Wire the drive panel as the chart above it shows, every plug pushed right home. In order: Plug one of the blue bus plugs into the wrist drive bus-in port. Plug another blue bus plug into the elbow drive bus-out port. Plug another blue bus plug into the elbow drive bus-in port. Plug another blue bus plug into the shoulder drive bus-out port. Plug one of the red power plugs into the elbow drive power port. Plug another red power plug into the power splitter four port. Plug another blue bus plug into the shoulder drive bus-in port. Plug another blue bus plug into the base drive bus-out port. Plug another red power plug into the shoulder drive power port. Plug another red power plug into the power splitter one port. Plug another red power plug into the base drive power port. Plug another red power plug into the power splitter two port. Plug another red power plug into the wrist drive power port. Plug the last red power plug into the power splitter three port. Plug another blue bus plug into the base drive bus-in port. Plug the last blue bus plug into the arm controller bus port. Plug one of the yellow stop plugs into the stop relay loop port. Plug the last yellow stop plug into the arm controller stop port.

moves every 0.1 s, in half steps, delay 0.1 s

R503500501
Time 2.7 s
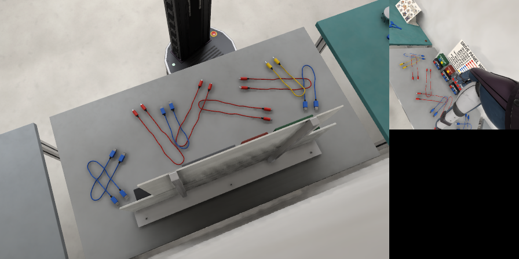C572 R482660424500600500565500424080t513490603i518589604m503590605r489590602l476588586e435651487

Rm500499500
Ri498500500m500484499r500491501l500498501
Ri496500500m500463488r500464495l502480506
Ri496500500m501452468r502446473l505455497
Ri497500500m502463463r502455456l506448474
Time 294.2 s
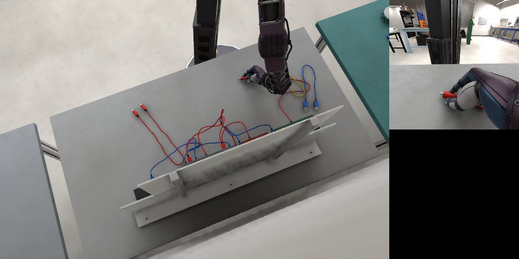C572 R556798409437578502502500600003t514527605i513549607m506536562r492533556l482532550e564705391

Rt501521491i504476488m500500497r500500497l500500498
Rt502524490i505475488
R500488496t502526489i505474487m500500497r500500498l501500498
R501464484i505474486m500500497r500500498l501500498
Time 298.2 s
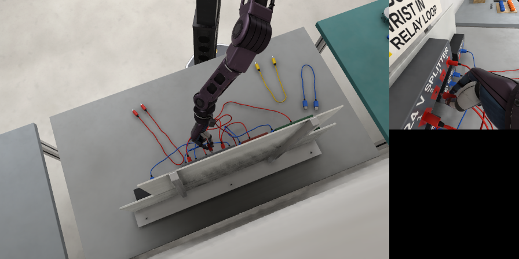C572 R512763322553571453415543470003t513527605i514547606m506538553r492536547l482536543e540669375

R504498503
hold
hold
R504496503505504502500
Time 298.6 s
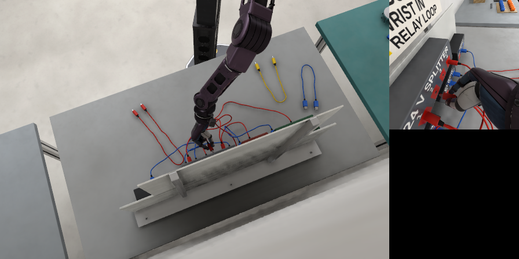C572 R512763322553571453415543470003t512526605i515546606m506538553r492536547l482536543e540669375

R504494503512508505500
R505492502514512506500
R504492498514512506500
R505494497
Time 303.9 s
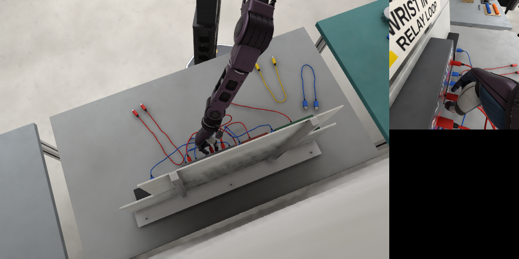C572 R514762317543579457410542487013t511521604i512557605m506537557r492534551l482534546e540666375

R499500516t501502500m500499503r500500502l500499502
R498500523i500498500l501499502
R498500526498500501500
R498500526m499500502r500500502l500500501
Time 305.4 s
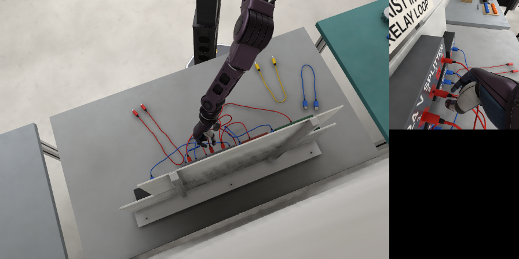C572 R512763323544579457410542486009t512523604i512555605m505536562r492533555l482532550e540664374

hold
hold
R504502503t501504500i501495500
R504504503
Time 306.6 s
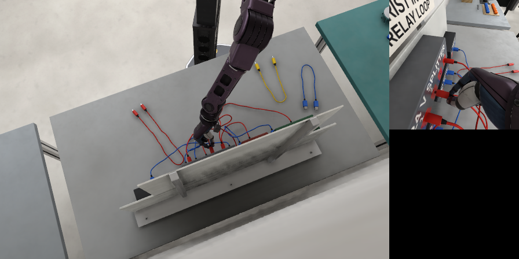C572 R513763322543579457410542486000t510530604i513548606m505536562r492533555l482532550e540664374

R514498484t504513495i503483493m500500497r500500497l501500498
R517498480
R518498478m500500497r500500498l501500498
R516498478497500499500m500500497r500500498
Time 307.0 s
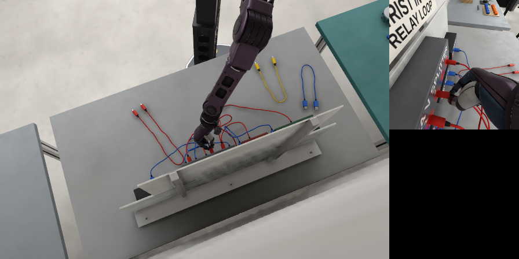C572 R513763320543580458410541486000t509532603i513548606m505536559r492533553l483532548e540665375

R517498480r500500498l500500498
hold
R513500491i503483493m500500497r500500498l500500498
R510500497
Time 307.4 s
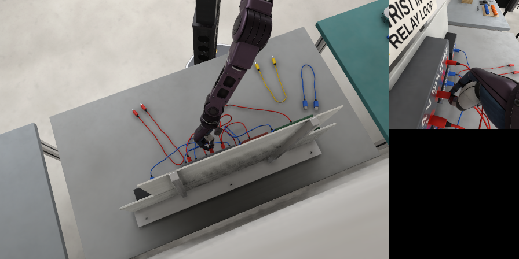C572 R513763320543580457410541487000t508533603i513548606m505537556r492533551l483533546e540666375

R506500504
R505498506m500501498r499501498l500501499
hold
R506498504
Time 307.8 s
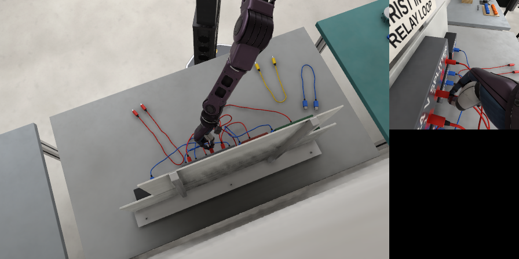C572 R513763321543579457410541486000t510532603i513547606m505537553r492534548l482533544e540664374

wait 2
Rr500501499l500501499
Rt503504498i502493497m500500502r500501501l500500501
R506498504t502490501i500509500m500497504r500500503l501499502
Rt502481501i499519500m500499508r500499507l500499504
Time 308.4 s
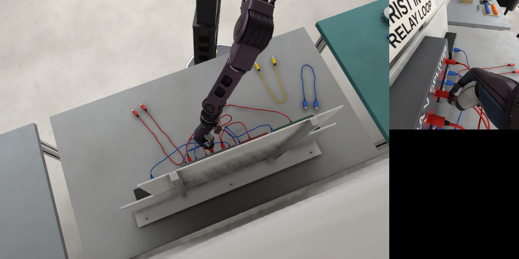C572 R513763321543579457410542486000t511531603i514547605m505538554r492535548l482534544e540664374

Rt501479501i498521500
Rl500500503
Rt500494500i499506500m500501502r500500502
Ri500501500
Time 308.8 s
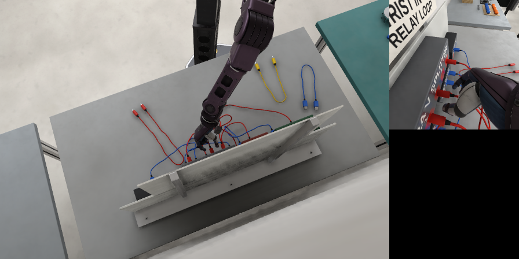C572 R513763321544579457410542486028t512511604i512567605m505537561r492534555l482533548e540664374

Rm500500501l500500502
hold
R504496507
R498490519
R494482532
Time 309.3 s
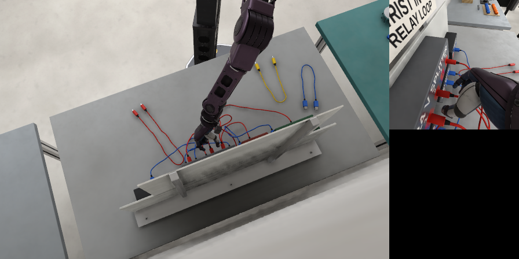C572 R513763321544579457410542486028t512511604i512567605m505537562r492534555l482533550e540664374

R491476552
R491474565
R495480565501506502500
R502486557499514503500
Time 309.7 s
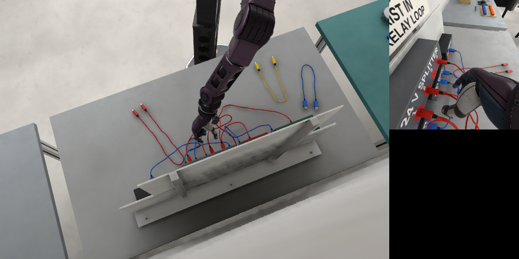C572 R511758331543579456410542486028t513511604i513567605m505537562r492534555l482533550e539655374

R508492552497520504500
R510496551497522504500
R513500556498524505500
R516502562498528505500
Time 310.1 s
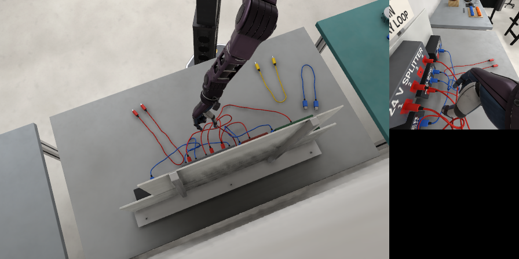C572 R512757340536579451408540496028t513511604i513567605m505537562r492534555l482533550e540652374

R520504566497532508500
R525508570497534508500
R528512578498540510500
R533516587500544509500
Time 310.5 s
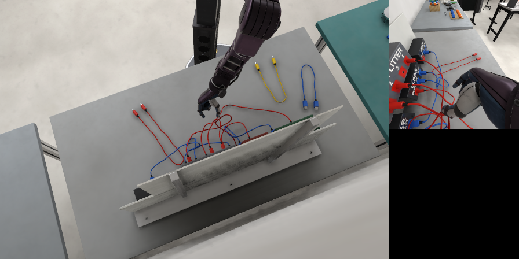C572 R515758354519580443408535517028t513511604i513567605m505537562r492534555l482533550e542652374

R539520595501550511500
R545524601502556513500
R551530604503562514500
R554534607504566516500
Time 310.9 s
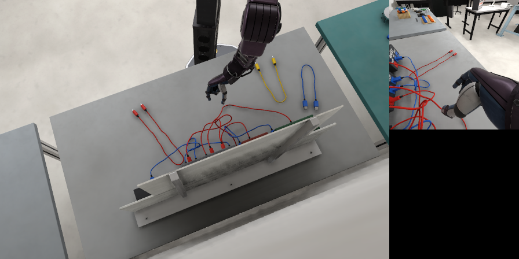C572 R522762372492581441417528549028t513511604i513567605m505537562r492534555l482533550e543660374

R556536606505570515500
R557536603508572516500
R554534594510574515500
R551532582514574513500
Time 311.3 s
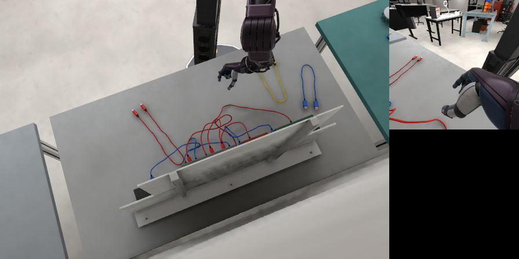C572 R533769393459580457446517583028t513511604i513567605m505537562r492534555l482533550e546674375

R543528566514574511500
R534524550513570507500
R522518534512564505500
R513510520511556503500
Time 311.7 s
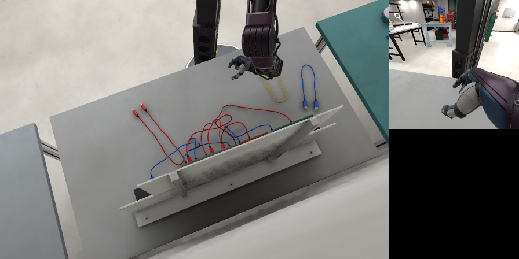C572 R540774405441579486486507599028t513511604i513567605m505537562r492534555l482533550e547680377

R506504508509544504500
R504502503505530502500
R503502501503516501500
R501500502
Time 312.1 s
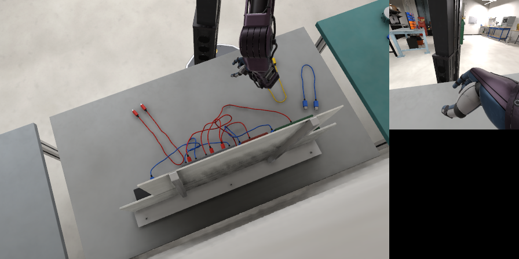C572 R541776408438578511518501598028t513511604i513567605m505537562r492534555l482533550e545681377

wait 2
R501498502500500500500
hold
R501500502
B500498498
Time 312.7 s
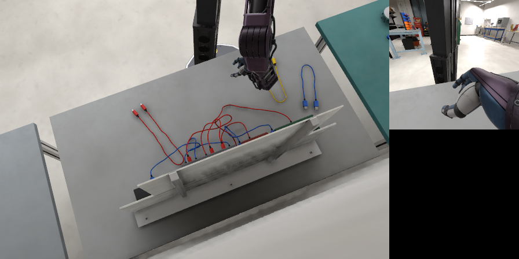C572 R541776408438578512519500598028t513511604i513567605m505537562r492534555l482533550e545681377

B499492490
B498484478
B497476467
B497468457
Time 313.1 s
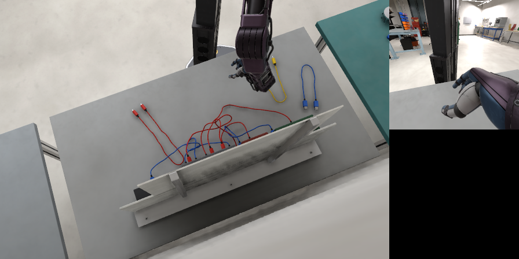C572 R537776404439578514524501597028t513511604i513567605m505537562r492534555l482533550e536681372

B495461447
B494456439
B493451433
B493448429
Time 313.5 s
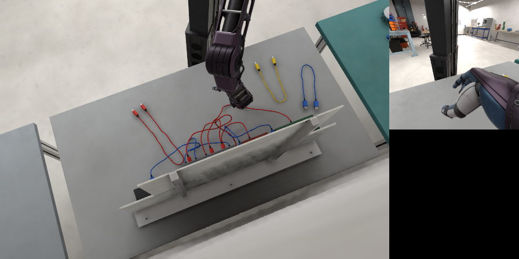C572 R520776391441578523537500593028t513511604i513567605m505537562r492534555l482533550e517681361

B492446427
B492445426
B492447427
B492449430
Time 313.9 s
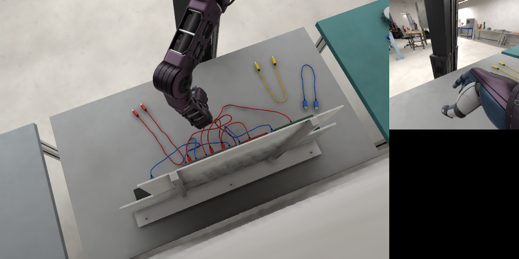C572 R486776375449578537559500581028t513511604i513567605m505537562r492534555l482533550e472681346

B493453436
B494458443
B495464450
B496470459
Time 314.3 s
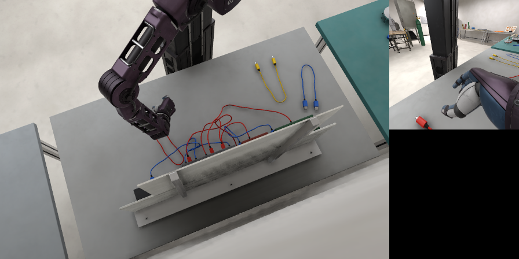C572 R461776370456578545572500570028t513511604i513567605m505537562r492534555l482533550e447681343

B498478470
B499486481
hold
hold
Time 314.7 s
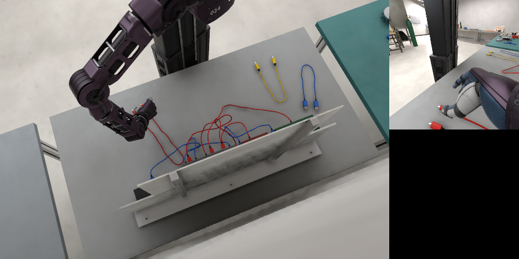C572 R446776369461578549578500563028t513511604i513567605m505537562r492534555l482533550e430681344

hold
hold
hold
hold
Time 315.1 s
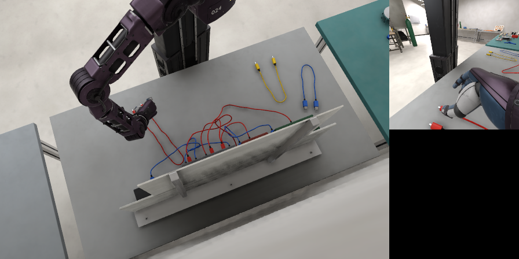C572 R447776370460578549578501563028t513511604i513567605m505537562r492534555l482533550e430681344

hold
hold
R503526505
R502554508500498500500
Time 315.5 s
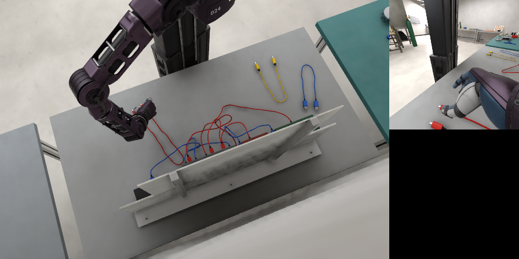C572 R446776369460578549578501563028t513511604i513567605m505537562r492534555l482533550e430683344

R501568511
R500560509
R501536506
R501514502
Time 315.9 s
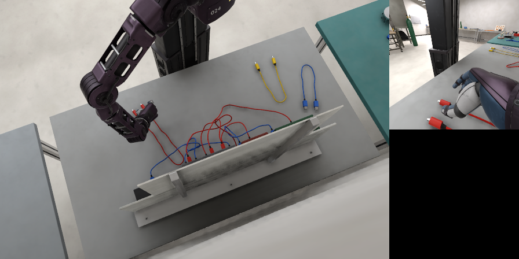C572 R446788371460577549578500563028t513511604i513567605m505537562r492534555l482533550e434694348

hold
hold
hold
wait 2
R498500501
